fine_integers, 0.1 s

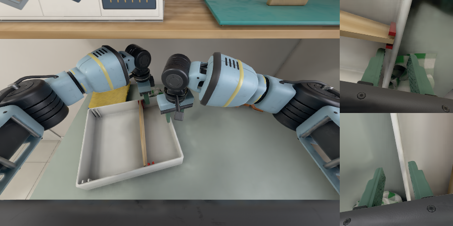R 491 -16 874, 3 1 -100, -30 95 0, 37. L 630 112 836, 0 0 -100, 96 26 0, 35. Base. Head 0 52. Camera 198 0 1279, 61 0 -79, 0 -100 0
49066,-1588,87376,-4699,30708,75,3660,63039,11153,83553,19034,24926,-3,3513,0,0,0,2,9088

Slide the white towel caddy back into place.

49355,-986,85776,-4151,30699,45,3360,63039,11053,83353,19062,24899,4,3513,1,-3,0,7,9089
